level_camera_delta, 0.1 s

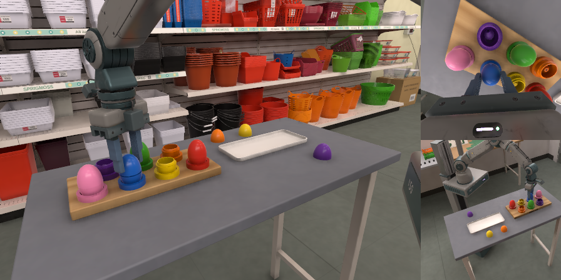R -181 229 487, 0 100 0, 46 0 89, 43. Base. Camera 304, -1 36 93, 100 4 0

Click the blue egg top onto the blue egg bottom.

R501506500500500500490 B500500500
